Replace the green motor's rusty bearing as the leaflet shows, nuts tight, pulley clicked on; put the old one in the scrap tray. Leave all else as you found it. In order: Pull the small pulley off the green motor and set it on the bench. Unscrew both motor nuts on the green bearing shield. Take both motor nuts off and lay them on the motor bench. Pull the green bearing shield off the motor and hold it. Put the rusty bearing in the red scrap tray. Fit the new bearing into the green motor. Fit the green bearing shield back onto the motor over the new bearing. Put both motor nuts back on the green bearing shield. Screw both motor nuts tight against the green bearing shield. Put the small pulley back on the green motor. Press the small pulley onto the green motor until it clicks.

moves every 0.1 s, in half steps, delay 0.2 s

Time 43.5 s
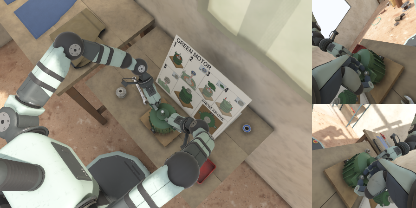C570 R506756312496600503428495569010t515523590i514556591m506536562r492534556e509656258 L483754340502600496457505590011t515477590i514444592m506463562r492466556e422658354

R500498497500598500500 L494500497497618500500
R500498500501600499500 L494500497499618499500
R500500497501600499500 L494498497500616500500e548564429
R499500499500596497500t500502500i501497500 L493498498500612500500t500497500i500503500
R496500498499590499500t500504500i501495500 L493498498500606500500t500495500i501505500
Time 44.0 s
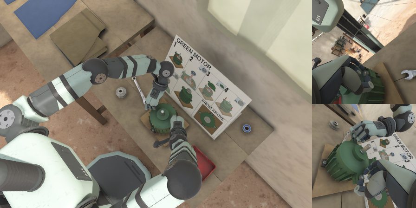C570 R507756311499600505502495600010t515523590i514556591m506536562r492534556e509647252 L483754340498600495552505586011t515477590i514444592m506463562r492466556e439677340

R496498501501580499500 L493500498500592500500i501505500
R499498501501548499500t500503500i500495500 L493500498500554500500i501505500
R500500503500514497500i500495500 L496500498500516500500t500503500i500505500
R500500500499498499500t499497500i500495500 L496500498500496500500i500505500
R499500499500488500500t500499499i500499499 L496500498500486500500t500501499i500501499
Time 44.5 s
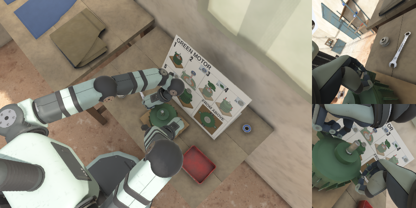C570 R507756311503600504567495574004t515527590i515550592m506536562r492534556e499645264 L482754340495600499598505518004t515474591i515450592m506463562r492466556e447683326

R499502499499462501500t500503498i500498498m500500499r500500499 L499498499501454499500t500497499i500503498m500500499r500500499
R497502500499434501500t500506498i501496497m500500497r500500497e548504449 L499498499503422500500t500494498i501505497m500500497r500500497
R499498501500416500500i501494497 L499498499501402501500t500494498i501506497
R499498501503406500500t500506498m500500497 L500498500501392501500t501494498i501507497m500500497
R499498501503402500500t501506498i501494497m500500497r500500498 L500496500501386501500m500500497r500500498
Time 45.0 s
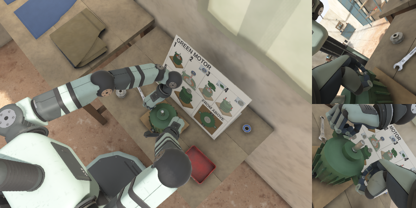C570 R507756311501600504539496592003t514527590i515549591m506537560r492534554e504645258 L482754339495600498583505555004t514474590i515451592m506463560r492466554e444682331

R496498501500402500500r500500498 L500496500501386501500r500500498
R496498501500398500500m500500497r500500498 L500498500501382501500m500500497r500500498
R496498501500400500500r500500498 L499498501501382499500r500500498
R496498498500400500500 L499496501501382499500
R496498498500400500500i501494498m500500498r500501498 L499496501501382501500i501507496m500500498r500500498e431448541
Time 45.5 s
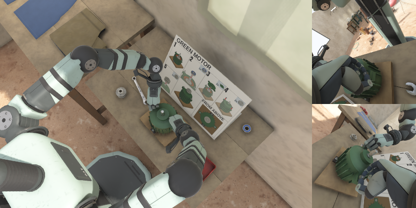C570 R507756312497600504453495588003t515527590i515548591m506537556r492534551e510650253 L483755340499600495494505600003t515473590i515452592m506463556r492466551e432668347

R496500498499402501500 L499496501501384501500
R494500497499404501500 L497496503501386501500
R496500496500402500500m500501499r500501498 L496498501501384501500m500499498r500499499
R496500496500400500500 L496498501501384501500
R496500496499410499500 L496498501501394501500
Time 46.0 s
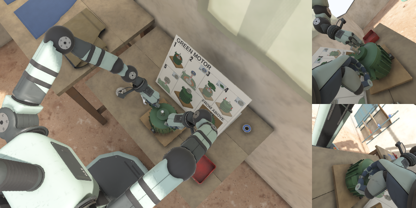C570 R506756312495600501401495516003t515527590i515548592m506537554r492535548e508664262 L483754341504600497409505542003t515473590i515452592m506463554r492466548e416654356

R496500496499420499500 L494498500503404503500e537492473
R496500496500426500500 L494500500503412503500t500495498r500499499
R499500496499428501500 L494502500503414503500
R499498496499428499500 L494502500503414503500
R497498494499424499500 L494502500503410503500
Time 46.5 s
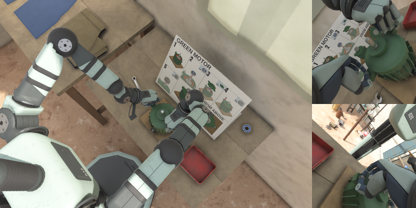C570 R506756311496600497419495442003t515527590i515549592m506538553r492535547e500680271 L483754341505600501411505454004t515473590i515451592m506462552r492464547e421650351

R497498494499416499500 L496502498503400503500
R497500497499418499500t500504499i501496498 L496502498504400502500t500497499i501505497
R497500497500450500500t500501500i500499500 L494500497503438500500t500499500i500501500
Rt500499500i500501500 Lt500499500i500499500
Lt500501500i500499500
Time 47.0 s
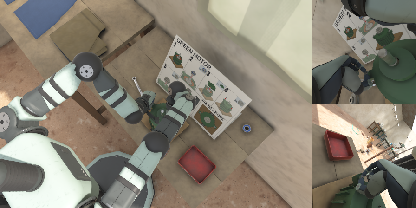C570 R506756311499600495476495403003t515527590i515549592m506538553r492535547e490686278 L482754341502600505474505404004t515473590i515452592m506462552r492464547e440656333

Rt500499500i500501500 Li500498500
R497498497t500498500i500501500 L499502499t500502500
Rt500496500i499504500 Lt500504500i499495500
Rt500496500i499507499m500499503r500499503 Lt500506501i499494500m500501504r500501503
Rt500498500i500505499m500499506r500498505 Lt499504501m500501505r500502505
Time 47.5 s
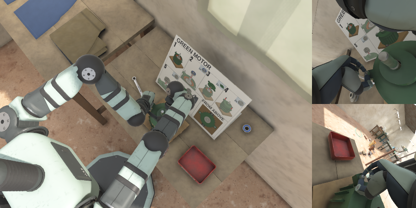C570 R506756311499600495478495403007t514525590i515551593m506538553r492535547e489686279 L482754341502600505477505403007t515475590i515450592m506462552r492464547e442657332

Ri500502499m500499506r500499506 Lt499500500m500500505r500502506
Rm499500505r500499505 Lm500500505r500501505
Ri500499500m499500504 L499496499t500498500m500500505
R497496497r500500502 Lr500500502
hold
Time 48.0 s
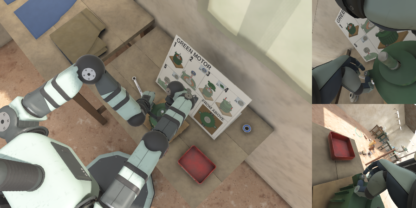C570 R506756311499600495478495403011t514523590i514557591m505536560r492534554e489686279 L482754341502600505477505403012t514478590i514444592m506463559r492466554e442658332

hold
Rr500500501
hold
R499498496500514500500 L499498499500514500500
R497498497500558500500 L500498500500556500500
R499498499500592500500 L500498500500592500500
R499498499500596500500 L499498499499598499500
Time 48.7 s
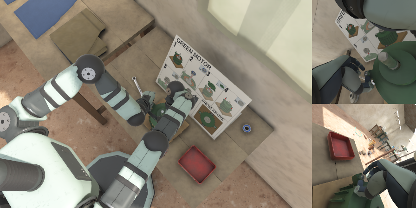C570 R506756311499600495474495404011t514523590i515556592m505536562r492534556e490685279 L482754341502600505473505404011t514477591i514444592m506463562r492466555e441657332

R497498500500588500500 L499498499497590497500
R497496500500584500500 L499498499497586497500
R499498499501586499500 L500496497497588497500
R499498496501586499500 L503494497499590496500
R500498497501596501500 L503496497499598496500
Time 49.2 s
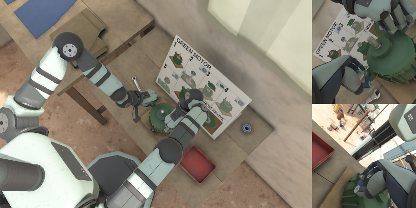C570 R506756311496600497412495453011t514523590i515556592m505536562r492534556e501679271 L482754341504600502412504453011t514477591i514444592m506463562r492466555e424650349

R501498499501606501500 L501496499497610497500
R503498497503614500500 L501498499497618497500
R501498499501616499500 L500498497497622497500
R501498499501618499500 L499498496497622497500
R500498497503616500500e509452458 L499498496497618497500
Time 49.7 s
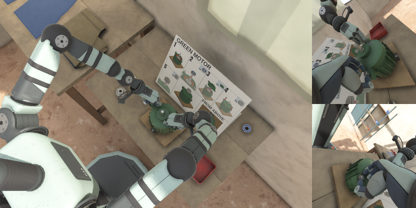C570 R506756312495600501409495541011t514523590i515556592m505536562r492534556e508661260 L483754341504600498409504542011t514477591i514444592m506463562r492466555e415652356

R502498496503616500500 L497500497499618499500
R502498496500616500500 L496500496499618499500
R500498497499606499500 L496498496499608499500
R499498499500596497500 L496498498500596500500
R497500500500588497500 L494498500500588500500
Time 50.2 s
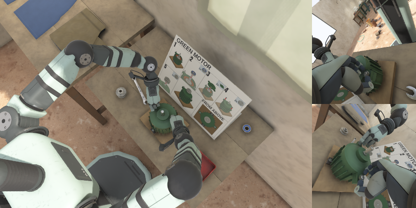C570 R507756311498600505494495600011t514523590i515556592m505536562r492534556e509647252 L483754340501600495497505600011t514477591i514444592m506463562r492466555e430666348

R497500500501584499500 L494500497500584500500
R497500500501584499500 L494500497500586500500
R497500500500586497500t500502500i500498500 L494498497500586500500t500498500i500503500
R497500500499596499500t500505500i500495500 L494500497500594500500t500496500i501506500
R496502498499596499500 L494500500500594500500t500496500
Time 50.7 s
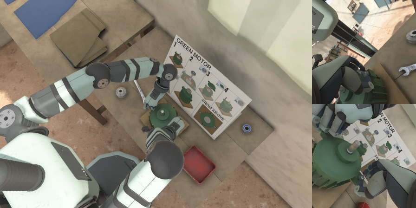C570 R507756311502600504568495573011t514523590i515556592m505536562r492534556e498645264 L482754340497600496572505569011t514477591i514444592m506463562r492466555e442680336

R496502498500562497500i501495500 L496500498500558500500t500497500i501506500
Rt500497500i501495500 Lt500502500i501506500
R499500501500498500500i501495500 L496500498500496500500i500504500
R500500500499486501500i500497500 L497500497500486500500t500499499i500502498
R499500499499454501500t500502499i500498498r500500499 L497498497501452501500t501496498i501504497m500501498r500500498
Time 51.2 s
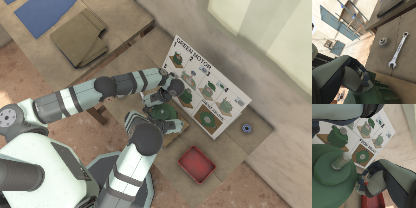C570 R507756310505600502598494521005t514526590i515550592m505536562r492534556e487651276 L482754340495600499599505515005t514474591i515451593m506463562r492466555e446684327

R497500500500420500500t501505498i501496497m500500498r500500498 L500498497501418501500t501494497i502506496m500500497
R497500500500408500500t501507498i501494496m501500497r500500497 L500498497503408500500i501505497r500500497
R497498500500414500500 L499496499503412500500t501494498i501508496m500500497
R499498499501416501500t501505498m500500497r500500498 L499496499501414501500r500500498
R497498500501412501500t500506498i501494497m500500497r500500498e564504431 L500496500500412500500m500500497r500500498
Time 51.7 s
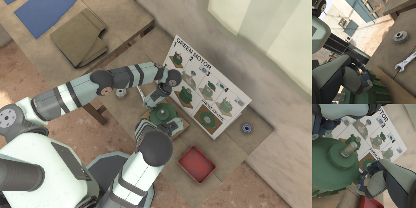C570 R507756311504600503576495564004t515526589i516548591m505536560r492534554e495646268 L482754339496600497580505560003t515473590i516452592m506463559r492466553e443682334

R499496501500410500500t500505498r500500498 L500496500500410500500i501507496r500500498
R499496501500402500500m500500497r500500498 L500496500503402500500m500500497r500500498
R497496500501392501500 L500496500501392501500
R497496500501384501500t500506497i501493497m500500498r500500498 L499496501500384500500m500500498r500499498
R497498500500384500500 L499496501500384500500e433446542
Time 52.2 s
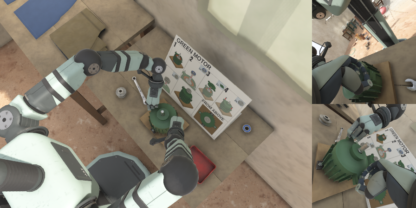C570 R507756312500600505507495600003t515527590i515548591m506536556r492534551e508646253 L483754340499600495509505599003t515473590i516452592m506463555r492466550e433669347

R496498498499382501500m500501498r500501498 L499496501501382501500
R496496498499382501500 L497496503501382501500
R496498498499382499500 L497496503501384501500m500499499r500499499
R497498497499382499500 L496498501503384503500
R497498497497388500500t500507497r500501499 L496498501503390503500e513484485
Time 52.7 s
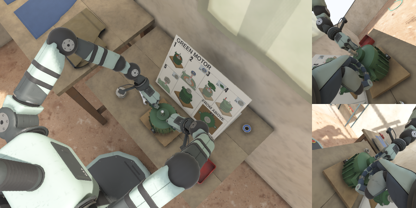C570 R506756312495600503417494555003t515526590i515547592m505537553r492534548e509658258 L483754340504600497417505556003t515473590i516452592m506463553r492465548e417654356

R499498496499400499500 L494498500503400500500
R499496496499410499500 L494500500501410501500
R497496497499414499500 L494500500503414503500
R497496497499416499500 L494500500503414503500
R497498497499412499500 L494500500503412503500
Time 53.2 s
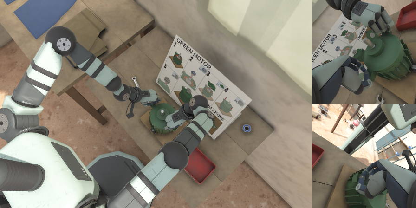C570 R506756311495600499407495463003t514527590i515548592m505537553r492536547e503678269 L483754341505600501407505464003t515472590i516451592m506462553r492464547e421649351

R497498497497402497500 L496502498503402503500
R497496497499398496500t501504498i501494497 L496500498503396503500t500497499i501506497e570550428
R496496498499432499500t500501499i500498499 L496500498503428500500t500499499i500502499
R497496500499474499500t500499500i500501500 Lt500499500i500499500
L496500498501494501500t500501500
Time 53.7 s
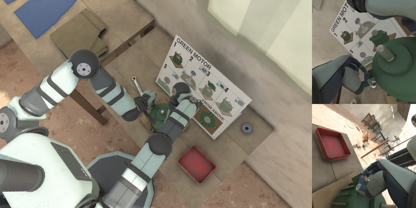C570 R506756310497600496458495409003t514527590i515548592m505537553r492536547e491686278 L482753341502600504457505410004t515473590i516451592m506462553r492464547e440655333

Rt500499500i500501500 Li500498500
Rt500499500 L499500499500500500500t500501500i500498500
Rt500497500i500502499 Lt500503500i500496500
Rt500496500i499506499m500499503r500499502 L499500499t499506500i499494500m500501503r500501502
Rt500497500i499506499m500499506r500499504 Lt499504500m500501506r500501504
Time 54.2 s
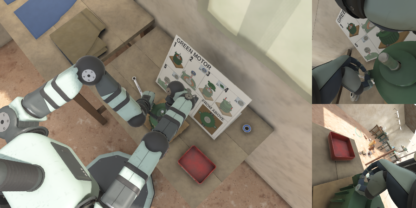C570 R506756311499600495478495403006t514526590i515551592m505537553r492536547e490686279 L482753341501600505478505403006t515474590i516450592m506462553r492464547e442657330

Rt500499501i499504500m500499507r500498505 Lt499501501m500502506r500501506
Ri500501500m500500505r500499505 Lt500498501m499500506
Ri500499500m500500504r500500504 L499498499t500498500r500501504
R497496497r500500503 L499496499m500500503
Lr500500502
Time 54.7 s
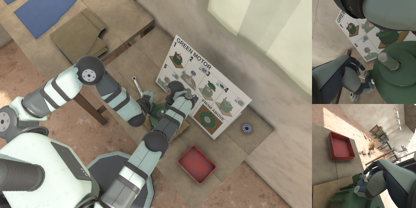C570 R506756311499600495477495403011t514522591i514557592m505536560r492534552e490686279 L482754341501600505478505403012t514478591i515444592m506464559r492466553e442657330

Rr500500501 Lm500500501
hold
hold
R497498497500548500500 L500498500499548499500
R497498497500594500500 L500498500499594499500
R500496497500604500500 L497498500499602499500
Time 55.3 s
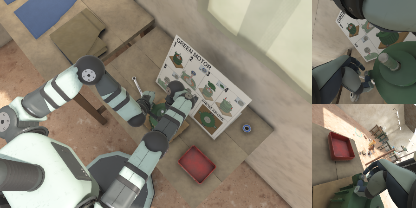C570 R506756311499600495477495403011t514523591i514556591m505536562r492534555e489686279 L482753341501600505478505403011t515477590i515444592m505464562r492466555e442657330

R499496499501592499500 L499498499499592499500
R499496499501586499500 L499498499497588497500
R497498497501584501500 L501496499497586497500
R497498497501586501500 L501494499499586496500
R500498497500594500500 L501496499499596496500e445514544
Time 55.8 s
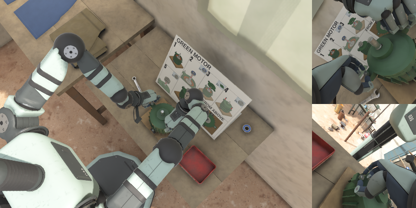C570 R506755311496600497417495445011t514523591i514556591m505536562r492534555e501679271 L482754341503600503418504444011t515477590i515444592m505464562r492466555e425649347

R501498499500604500500 L501498499497606497500
R501498499503616500500 L501498499497616497500
R501498499503618500500 L500498497497618497500
R503498497501620499500 L500498497497620497500
R502498496501618499500e507446461 L499498496497620497500
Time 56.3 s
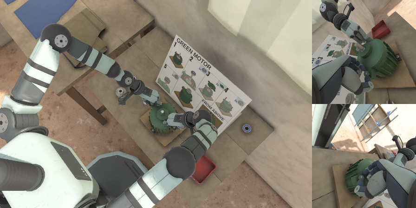C570 R506755312495600501408495540011t514523591i514556591m505536562r492534555e508661261 L483754341504600498407504537011t515477590i515444592m505464562r492466555e415652356

R500498497501618499500 L497498494497618497500
R500500497501618499500 L496500496499618499500
R500500497501610499500 L494500497500610500500
R499498499501600499500 L494500497500598500500
R497498500500592497500 L494498500500588500500
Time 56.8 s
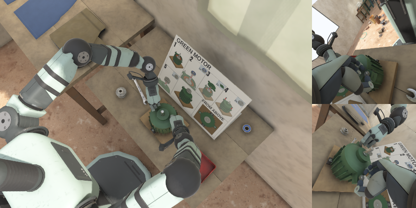C570 R507755311499600504493496600011t514523591i514556591m505536562r492534555e508646253 L483753340501600495490505599011t515477590i515444592m505464562r492466555e429665349

R497498500499588499500 L494498500500586500500
R497498500501586499500 L494500497500584500500
R497500500501586499500t500501499i500498500 L494500497500584500500t500499500i500502500
R497502500499598499500t500505499i500495500 L494500497500596500500t500496500i500505500e530532444
R496502501499604499500e461562557 L494500497500600500500i500505500
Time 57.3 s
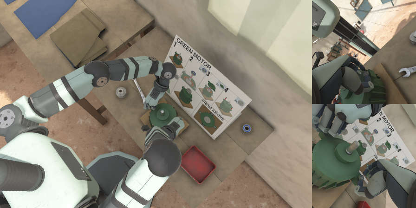C570 R507755311503600504570496571011t514523591i514556591m505536562r492534555e496644266 L482754340497600496567505574011t515477590i515444592m505464562r492466555e441679337

R494502500500570497500t500504500i500495500 L496500496499564501500i501506500
R497502497499526499500t500497500i500495500 Lt500503500i501506500
R499502499500498500500i500495500 L497498500500496500500t500503500i501506500
R499500499500486500500t500497500i501495500 L496498498501484499500t500501500i500501499
R497500500500452500500t500501500i500499499 L499498499501452499500t500497499i500503497m500500499r500500499
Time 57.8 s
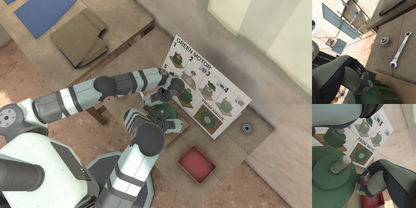C570 R507755311505600501599495515004t514526590i515550592m506536562r492534555e488653276 L482754339494600499598506519005t515474590i515450592m505464562r492466555e446683327

R497500500499416501500t501505498i501497497m500501498r500500499e554474449 L500498497503416500500t501494498i501505496m500500497r500500497
R497500500499406501500t501507498i501495496m500500497r500500497 L499498499501406501500t500494497i501506496
R499500499500410500500 L500496497501410501500i501507497m500500497
R499498499501414501500t500505498i501493497m500500497 L500496500500414500500m500500497r500500498
R497498500501414501500r500500498 L500496500500414500500t500496499r500500498
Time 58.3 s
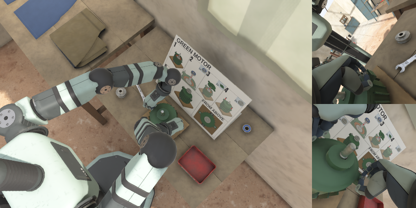C570 R507756311504600502579496561004t515526590i515548591m506537560r492534554e497648267 L482754340496600497576505564004t515473590i515451592m505463560r492466553e443680334

R497496500500412500500m500500497r500500498 L500496500501414501500m500500497r500500498
R499498501500406500500t501505498r500500498 L500496500501408501500i502508496r500500498
R497498500501394501500 L500496500503396500500m500500498r500500498
R497498500501386501500m500500498r500500498 L499496501503388500500m500500498r500500498
R497498500500382500500 L499496501500384500500t501495498r500499498e433448542
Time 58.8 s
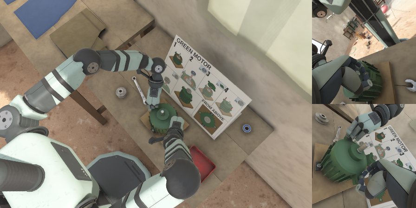C570 R507756311501600504511496599003t514526590i515548592m506536556r492534551e509646252 L483754340499600495507505600003t515473590i515451592m505463556r492466550e432668347

R496498498500380500500 L499496501500384500500
R496500498499382501500m500501498r500501498 L497496503501386501500m500499499
R494500497499382501500 L496498501501386501500
R496500496499382499500 L496498501501384501500m500499499r499499499
R496500496499388499500 L496498501501390501500e510486488
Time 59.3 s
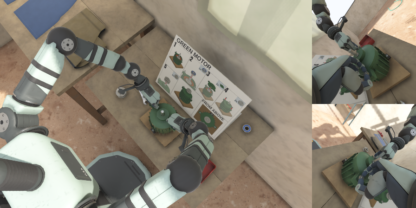C570 R506755312496600503419494558003t515526590i515548592m506537554r492534548e510657257 L483754341504600497418505556003t515473590i517452592m505463554r492465548e417654356

R497500497499400499500r500501500 L494498500501400501500
R497500497500410500500 L494500500503412503500
R499498496500414500500 L494502500503416503500
R499498496499416499500 L496502498503416503500e576514441
R497500497499414499500 L496500498503412503500
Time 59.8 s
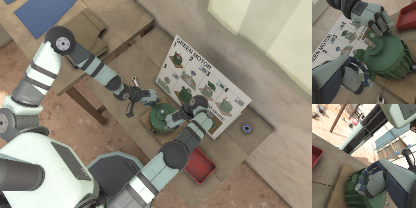C570 R506755311495600498407495465004t515526590i515548592m506537553r492536547e503676269 L483753341505600501407505465003t515473590i517451592m505462553r491464547e421649351

R497500497499404499500 L496502498503402503500
R497498497500398500500t500504498i501494497 L496502498503396503500t500496499i500506497
R497498497499428499500t500501500i500498499 L497500497503426500500t500498500i500502499
R497498500499470499500t500499500i500501500 Lt500499500i500499500
R497498500 L497502497500494500500t500501500
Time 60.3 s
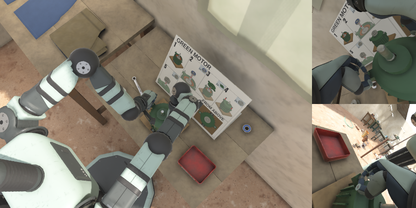C570 R506756310498600496465495406004t515527590i515548592m506537553r492536547e491684278 L482753341502600504464505407004t515473590i516452592m505462553r491464547e440655334

Rt500499500 Li500498500
Rt500498500i500500499 Lt500502500i500498500
Rt500497500i500502499 L499500499t500503500i500497500
Rt500496500i499506499m500499502r500499502 Lt500505500i500494500m500501502r500501502
Rt500498500i499506499m500500505r500499504 Lt500503501i499495500m500501506r500502505
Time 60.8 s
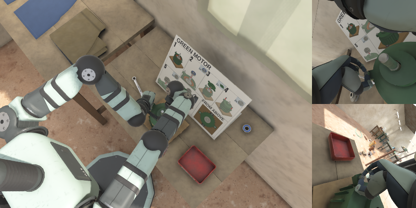C570 R506755311499600495478495403006t514526590i515551592m506537553r492536547e489685279 L482753341502600505478505403006t515474590i516450592m505462553r491464547e442657331

Rt500500501i499504500m500499507r500499504 Lt499501501m500502506r501502505
Ri500501500r500499505 Lt499499500i498499499m500501506r501501505
Ri500499500m500500504r500499504 Lm500500504r500500504
R496496496i500499500m500500503 L499496499t500499500m500499503r500500503
Rr500500502
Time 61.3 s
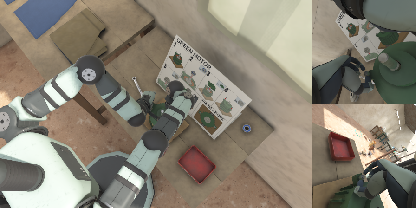C570 R506755311499600495478495403011t514523590i514557591m506536559r492534552e489684279 L482753341502600505478505403011t515478591i515444592m505464559r492466552e442657331

hold
hold
R499498499501548501500 L499498501500548500500
R499498499501594501500 L500500500499594501500
R499498499500602500500 L497498500499602499500
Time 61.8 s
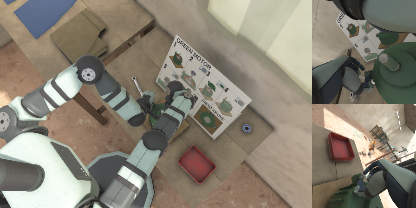C570 R506755311499600495478495403011t514523591i514556591m506536562r492534555e489684279 L482753341502600505478505403011t514477591i514444591m505463562r492466555e442657331

R499498499500592500500 L497498500497592497500e416480583
R499498499500586500500 L499496499497586497500
R499496499500586500500 L500496497497586497500
R499496499501586499500 L503494497499590496500
R499498499501592499500 L503496497499596496500
